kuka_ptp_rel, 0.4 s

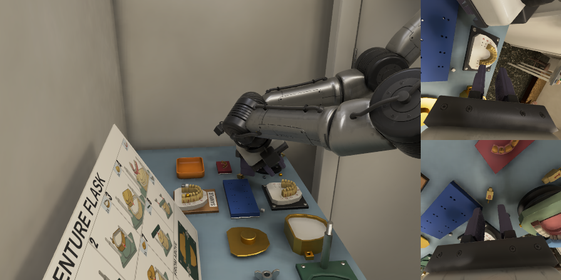R joints 32 -4 -15 47 5 -79 25, 569 -128 41, 0 0 -100, -19 -98 0, 27. L joints 42 5 -56 52 74 -79 -28, 502 -24 111, -35 -49 -80, -74 -37 56, 21. Torso joints 498. Base. Camera 474 751 501, 21 -90 -39, -97 -22 -1

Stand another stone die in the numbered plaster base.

R: PTP_REL {A1 0.05, A2 -0.06, A3 -0.02, A4 -0.04, A5 -0.02, A6 -0.02, A7 0.05}
R: GRIP(8.3)
